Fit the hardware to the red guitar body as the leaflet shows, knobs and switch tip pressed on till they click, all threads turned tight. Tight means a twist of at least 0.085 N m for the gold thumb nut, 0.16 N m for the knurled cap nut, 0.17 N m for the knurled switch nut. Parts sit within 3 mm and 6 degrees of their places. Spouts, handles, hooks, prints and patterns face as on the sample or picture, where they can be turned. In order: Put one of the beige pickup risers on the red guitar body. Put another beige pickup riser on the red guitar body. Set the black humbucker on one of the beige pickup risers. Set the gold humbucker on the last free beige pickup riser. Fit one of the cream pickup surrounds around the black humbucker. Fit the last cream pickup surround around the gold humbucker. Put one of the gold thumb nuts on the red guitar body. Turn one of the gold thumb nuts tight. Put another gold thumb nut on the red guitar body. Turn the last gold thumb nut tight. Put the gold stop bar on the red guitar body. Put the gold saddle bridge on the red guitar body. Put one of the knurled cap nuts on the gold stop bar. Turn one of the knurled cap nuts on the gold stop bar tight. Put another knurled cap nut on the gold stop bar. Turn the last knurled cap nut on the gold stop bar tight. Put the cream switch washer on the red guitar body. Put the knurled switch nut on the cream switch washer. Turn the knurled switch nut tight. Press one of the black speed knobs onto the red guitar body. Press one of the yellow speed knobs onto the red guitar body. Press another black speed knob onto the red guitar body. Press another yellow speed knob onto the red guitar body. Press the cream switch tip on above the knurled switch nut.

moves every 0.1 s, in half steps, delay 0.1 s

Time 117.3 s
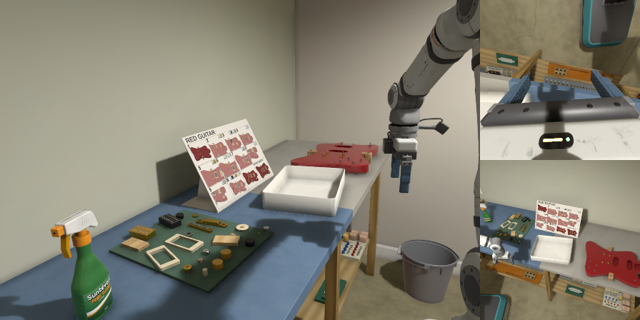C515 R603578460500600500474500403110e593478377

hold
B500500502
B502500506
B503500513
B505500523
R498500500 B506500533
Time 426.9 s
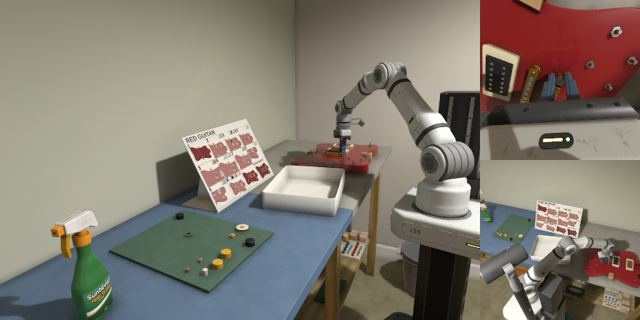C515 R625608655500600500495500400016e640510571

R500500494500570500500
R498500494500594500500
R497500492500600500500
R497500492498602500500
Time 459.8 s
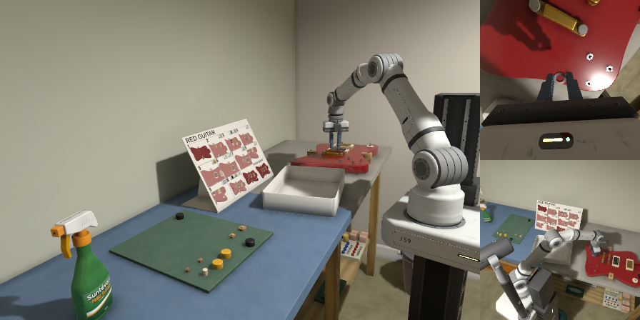C515 R612595640500600500600500494022e629503554

B448502501
B447502500
B447502500
B448503501
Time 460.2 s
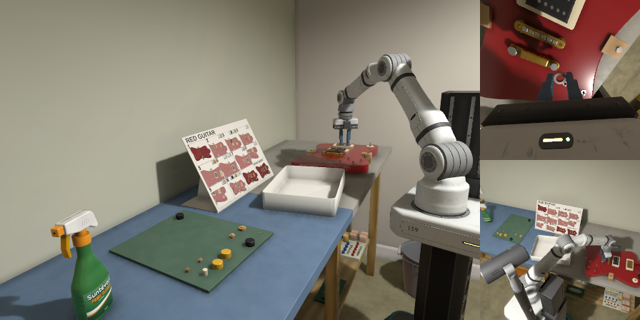C515 R629595656500600500600500492022e644503570

B449503502
B450503503
B451503505
B453503505
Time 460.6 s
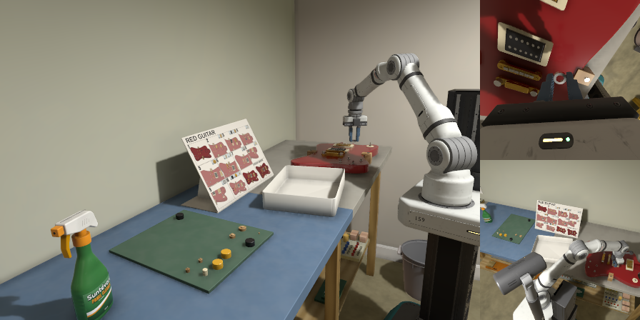C515 R646595672500600500600500490022e660503586

B456503506
B460503506
B464503507
B468503508
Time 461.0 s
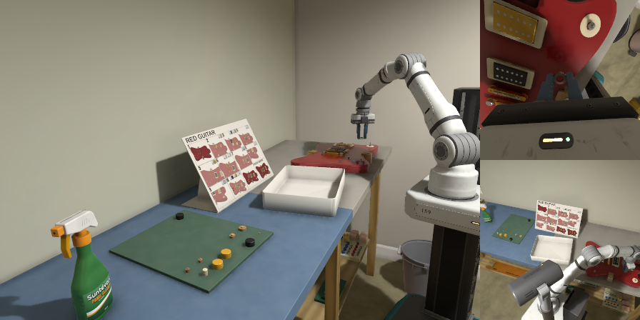C515 R661596685500600500599500489022e673503599

B471503508
B476503509
B481503508
B486503508
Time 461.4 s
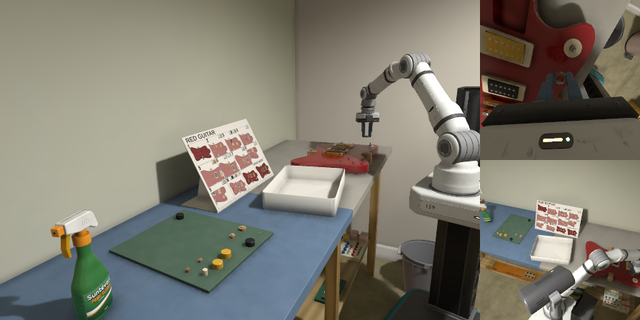C515 R670596693500600500599500488022e682503607

B491503508
hold
hold
hold
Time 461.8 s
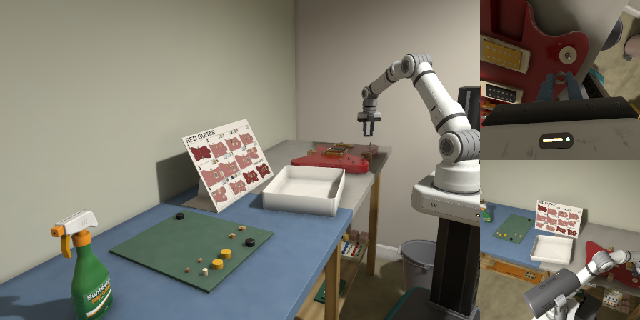C515 R672596696500600500599500489022e684503609

hold
R508506505 B500500500
R515512513
R524518520500498500500
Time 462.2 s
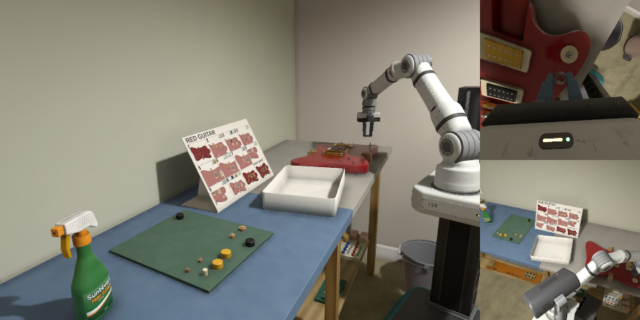C515 R672596696500600500599500489022e684503610

R528522524
R526524520500498500500
R517522513
R508514505
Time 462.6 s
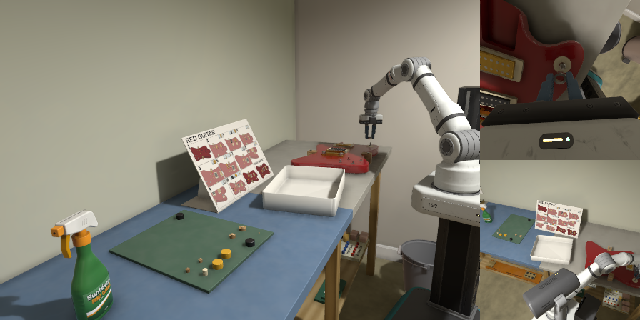C515 R677600700500600500600500490022e686507614

hold
hold
R498500500
hold
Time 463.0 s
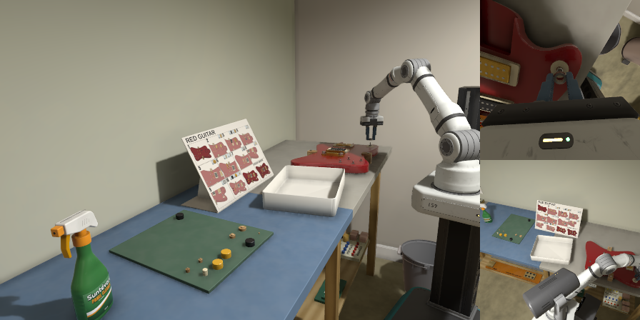C515 R678602701500600500600500490022e687508615

R498508500
R500518500
R500528500
R500532500
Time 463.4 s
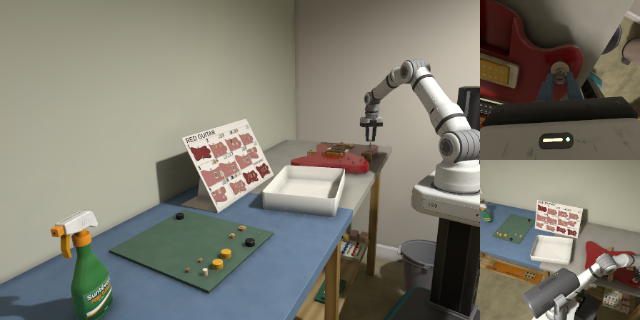C515 R678604701500600500600500490022e686509615

R500528498
R500522498
hold
R500504500
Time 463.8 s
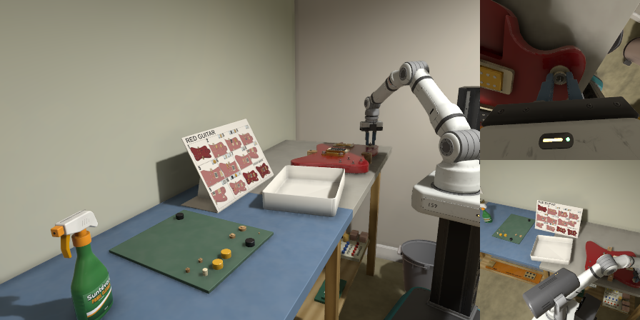C515 R678610701500600500600500490022e686511617

hold
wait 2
R498500500500546500500
R498500500500592500500
R498500500500618500500
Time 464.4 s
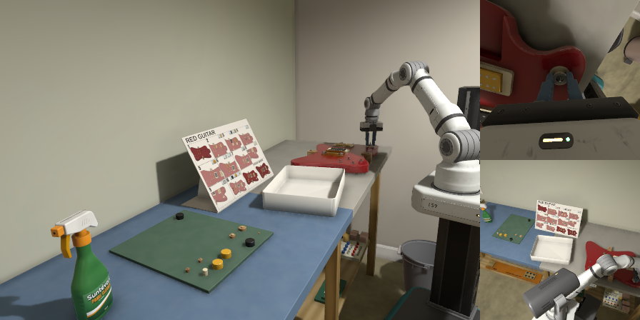C515 R678610701500600500598500480022e686511617

R498500500500620500500
R498500500500620502500
R500500500500618502500
R500500500500618500500
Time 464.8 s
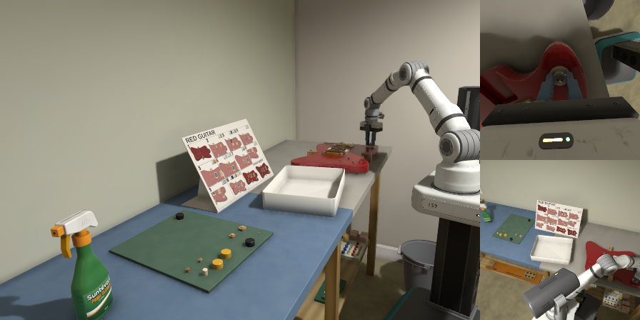C515 R678610701500600500551500414022e686511617

R500500500500620500500
R500500500500620500500
R500500500500620500500
R500500500500618500500
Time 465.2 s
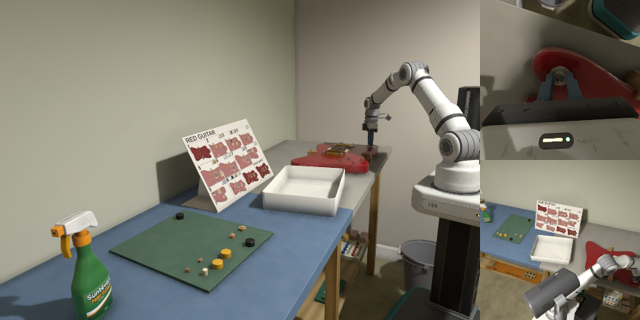C515 R678610701500600500471500404022e686511617

R500500498500618500500
R500500498500620500500
R500500498500620500500
R500500498500620500500
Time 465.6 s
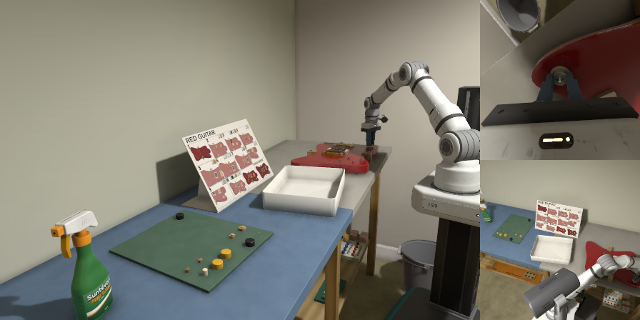C515 R678610701500600500409500458022e686511617

R500500498500620500500
R498500498500620500500
R498500498500620500500
R498500498500618500500
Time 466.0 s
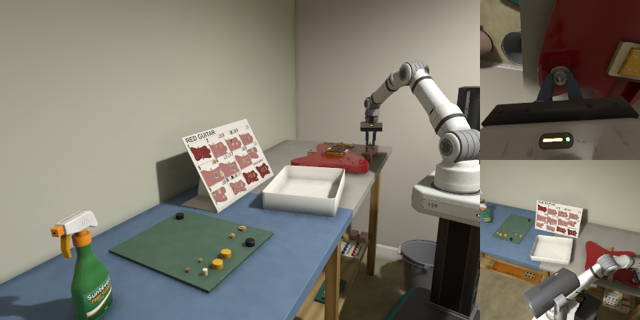C515 R678610701500600500408500539022e686511617

R498500498500618500500
R498500498500620500500
R498500498500620500500
R498500498500620500500
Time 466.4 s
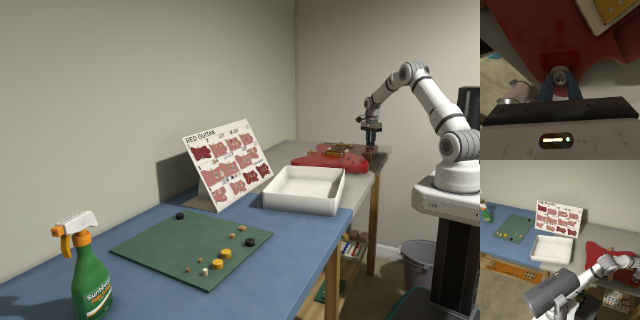C515 R678610701500600500468500595022e686511617

R498500498500620500500
R498500500500620500500
R498500500500620500500
R498500500500618500500
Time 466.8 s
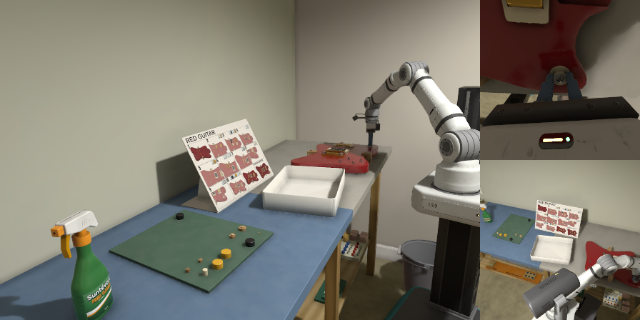C515 R678610701500600500549500587022e686511617

R498500500500610500500
R498500500500572500500
R498500500500530500500
hold
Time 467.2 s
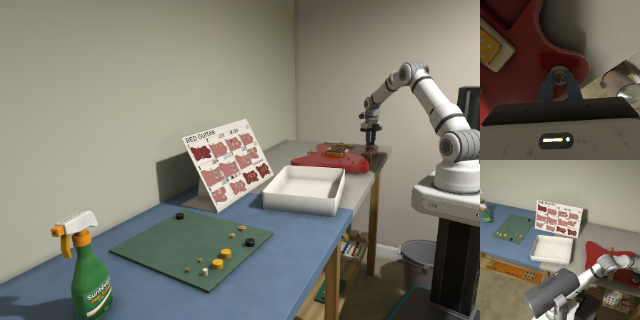C515 R678610701500600500594500533022e686511617

hold
R498500500500500500510
R498500500500500502505
hold
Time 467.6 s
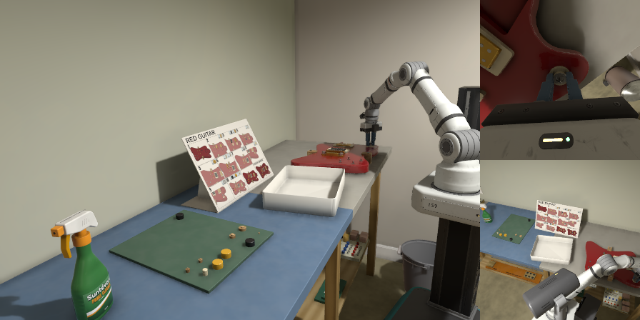C515 R678610701500600500595500531024e686511617

R500500500500500500500
hold
hold
R500500500500492500500
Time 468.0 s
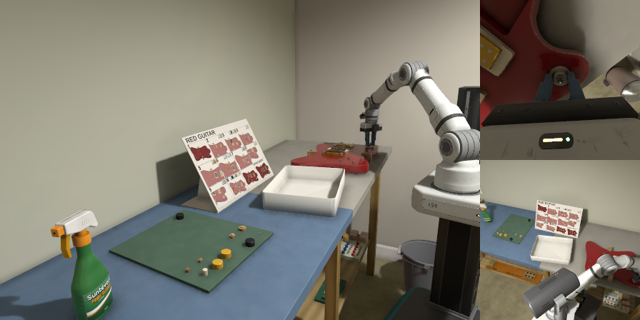C515 R678610701500600500595500531027e686511617

R500500500500454500500
R500500500500410500500
R500500498500386500500
R500498498500382500500
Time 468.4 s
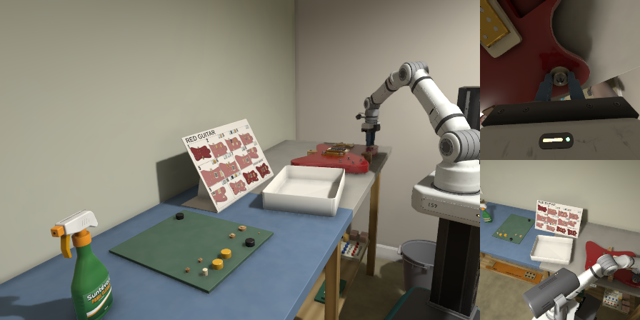C515 R678610701500600500575500566027e686511617

R500498500500380500500
R500500500500380500500
R500500500500380500500
R500500500500382500500
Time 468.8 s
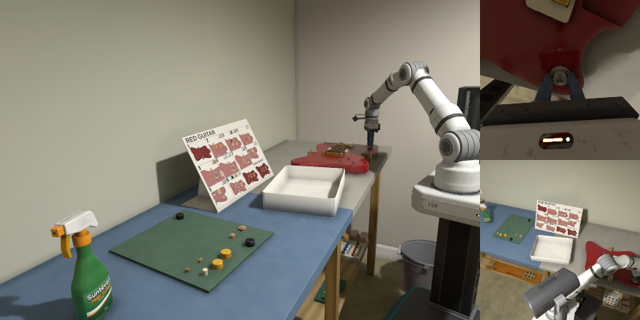C515 R678610701500600500501500600027e686511617

R500498500500382500500
R500500500500380500500
R500500500500380500500
R500500500500380500500
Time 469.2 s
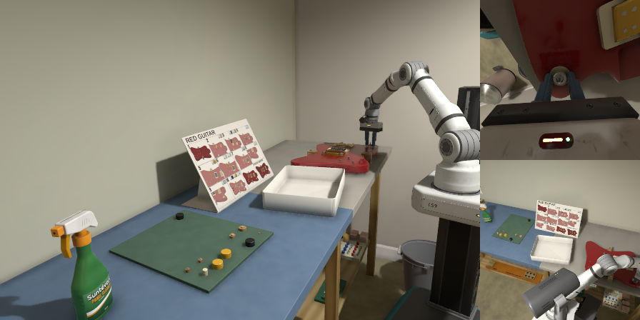C515 R678610701500600500426500567027e686511617

R500500500500380500500
R500500500500380500500
R500500498500382498500
R500500498500382498500
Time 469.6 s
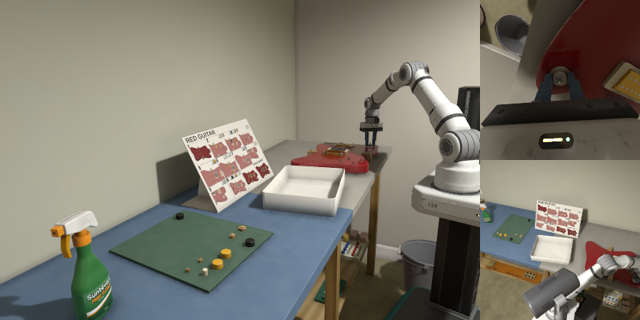C515 R678610701500600500401500490027e686511617

R498498500500380500500
R500498500500380500500
R500500500500380500500
R500500500500380500500
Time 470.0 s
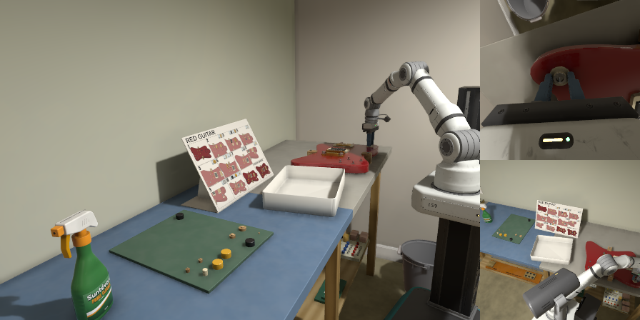C515 R678610701500600500441500419027e686511617

R500500500500382500500
R500500500500382500500
R500500498500380500500
R498500500500380500500
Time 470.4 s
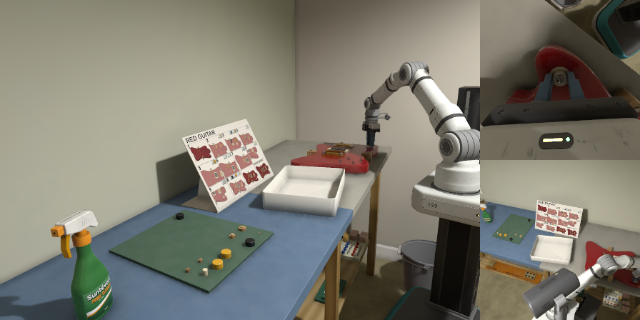C515 R678610701500600500520500402027e686511617

R500498500500380500500
R500498500500380500500
R500500500500382500500
R500500500500390500500
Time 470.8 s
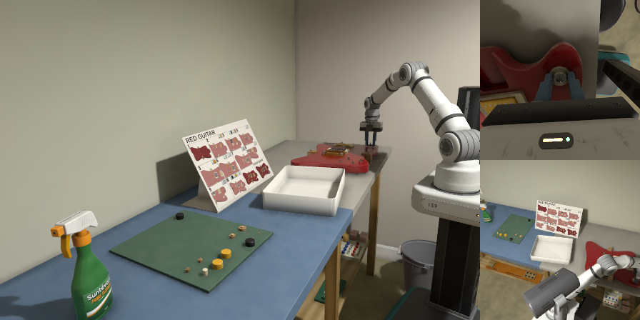C515 R678610701500600500587500450027e686511617

R500500500500428500500
R500498498500470500490
hold
hold
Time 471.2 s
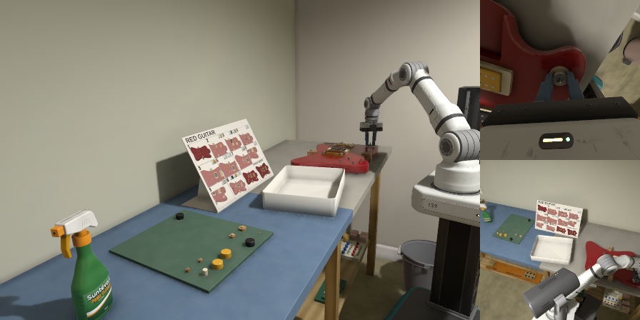C515 R678610701500600500600500491023e686511617

hold
R498500500500508500500
R498500500500546500494
R498500500502590500500
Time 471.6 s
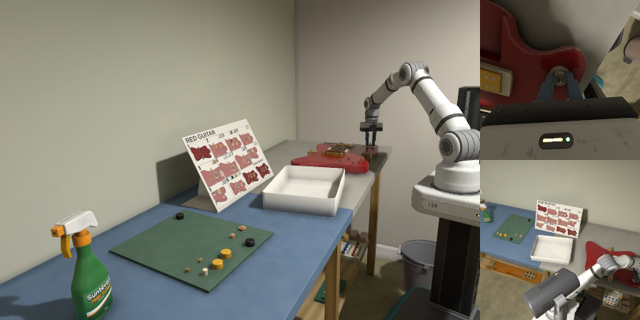C515 R678610701500600499599500486022e686511617

R500500500502614500500
R500500500500618500500
R500500500500618500500
R500500500500620500500
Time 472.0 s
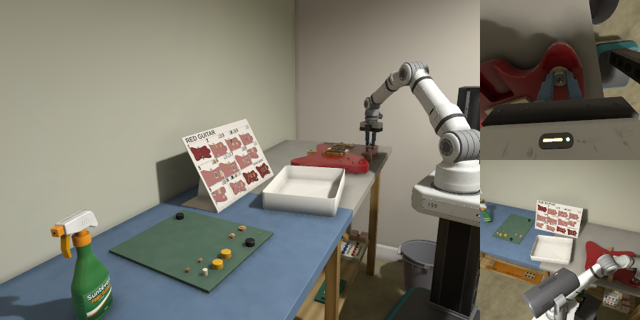C515 R678610701500600500561500420022e686511617

R500500500500620500500
R500500500500620500500
R500500500500620500500
R500500500500620500500
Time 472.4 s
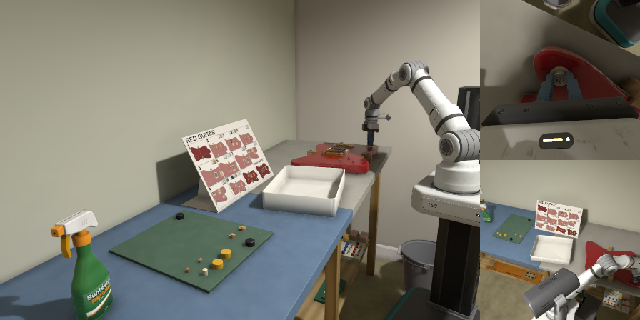C515 R678610701500600500481500402022e686511617

R500500500500620500500
R500500500500620500500
R500500500500620500500
R500500498500620500500
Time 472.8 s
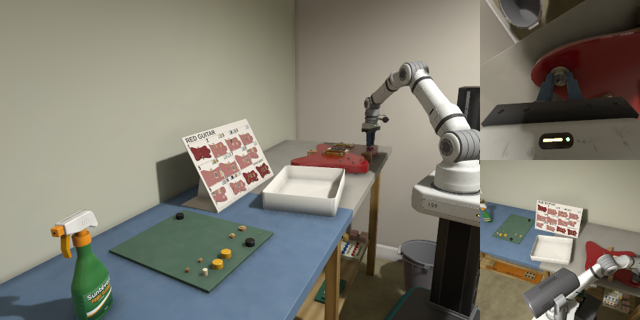C515 R678610701500600500414500449022e686511617

R500500498500618500500
R500500498500618500500
R500500498500620500500
R500500498500620500500
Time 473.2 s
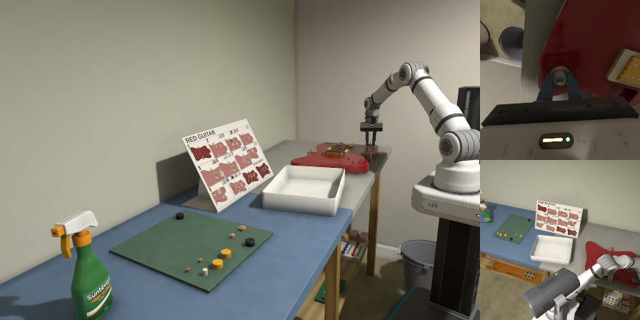C515 R678610701500600500404500530022e686511617

R498500498500620500500
R498500498500620500500
R498500498500620500500
R498500498500620500500
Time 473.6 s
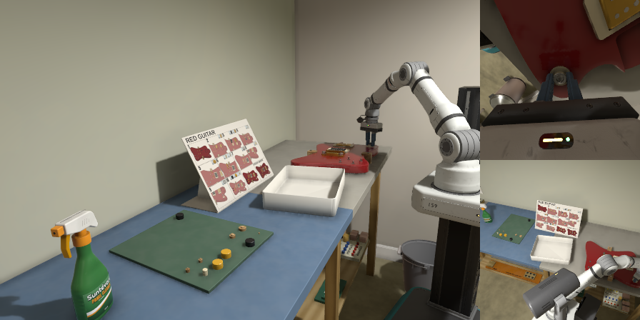C515 R678610701500600500459500591022e686511617

R498500500500618500500
R498500500500618500500
R498500500500620500500
R498500500500620500500
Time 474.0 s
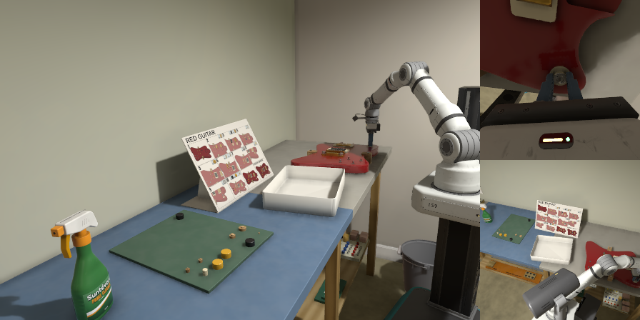C515 R678610701500600500540500592022e686511617

R498500500500620500500
R498500500500612500500
R498500500500572500500
R498500500500530500500
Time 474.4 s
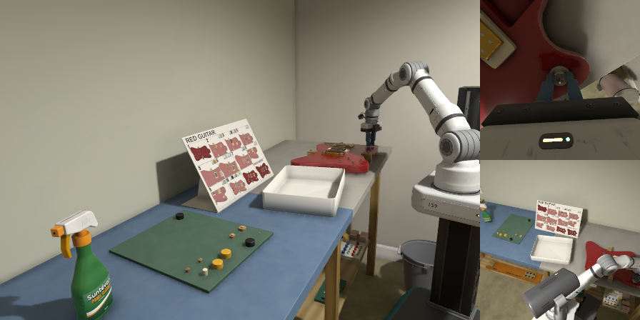C515 R678610701500600500593500535022e686511617

hold
hold
R498500500500498500510
R498500500500498500504
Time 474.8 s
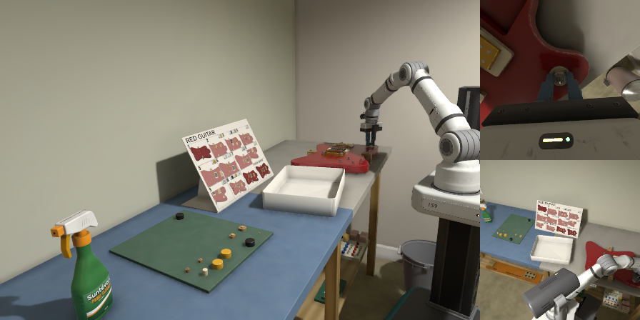C515 R678610701500600500595500530022e686511617

hold
R500500500500500500500
R502498500500492500500
R502498500500454500500
